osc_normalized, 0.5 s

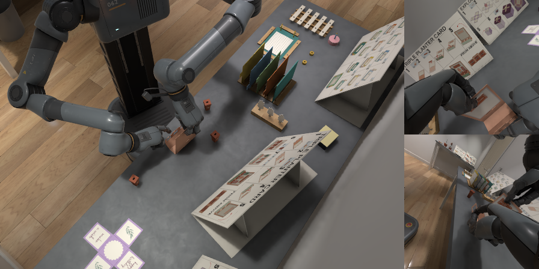R 488 -145 39, -5 17 -98, 5 98 16, 0, tips 35 77 95, 29 109 120, 6 40 64, -13 38 60. L 548 -45 141, -8 -1 -100, -98 -16 8, 0, tips 17 -41 123, 24 -55 124, 6 -54 124, -14 -43 56. Camera 1075 -305 1195, -40 24 -88, 52 85 0

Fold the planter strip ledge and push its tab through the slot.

[0.095, 0.024, -0.008, 0.000, 0.000, 0.000, 1.00, 0.000, 0.000, 0.000, 0.000, 0.000, 0.000, 0.000, 0.000, 0.000, 0.000, 0.000, 0.000, 0.000, 0.000, 0.000, 0.000, 0.000, 0.000, 0.99, 0.000, 0.000, 0.000, 0.000, 0.000, 0.000, 0.000, 0.000, 0.000, 0.000, 0.000, 0.000]
